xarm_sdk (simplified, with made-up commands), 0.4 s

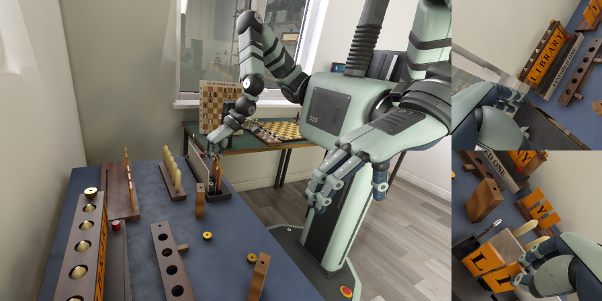R 438 -127 116, 1 -1 -100, 100 4 1, 0, tips 12 33 105, 19 47 105, 4 45 106, -9 37 47. L 474 356 309, 1 0 -100, -97 26 -1, 81, tips 13 10 103, 18 -89 104, 3 -89 105, -11 -90 102. Base. Camera 729 503 463, -42 -81 -41, -90 42 10
right.set_servo_cartesian([437.6, -127.2, 116.5, 179.2, 0.7, 92.5])
right.set_gripper_position(0)
right.move_thumb(12.1, 33.5, 104.7)
right.move_index(19.0, 46.7, 104.8)
right.move_middle(4.4, 45.5, 105.8)
right.move_ring(-8.6, 36.5, 46.8)
left.set_servo_cartesian([474.1, 356.3, 309.3, -179.6, 0.0, -104.8])
left.set_gripper_position(850)
left.move_thumb(12.6, 10.3, 103.3)
left.move_index(17.7, -89.0, 104.3)
left.move_middle(3.4, -89.5, 105.3)
left.move_ring(-10.5, -90.1, 102.1)
base.move(0.0, 0.0, 0.0)

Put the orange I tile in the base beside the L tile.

right.set_servo_cartesian([438.3, -125.3, 103.1, 179.3, 1.3, 92.5])
right.move_thumb(12.4, 49.5, 98.7)
right.move_index(17.9, 40.0, 102.0)
right.move_middle(4.2, 37.2, 101.0)
right.move_ring(-8.6, 36.6, 46.8)
left.set_servo_cartesian([474.2, 356.5, 309.1, -179.6, 0.1, -104.8])
base.move(0.1, -0.2, 0.0)
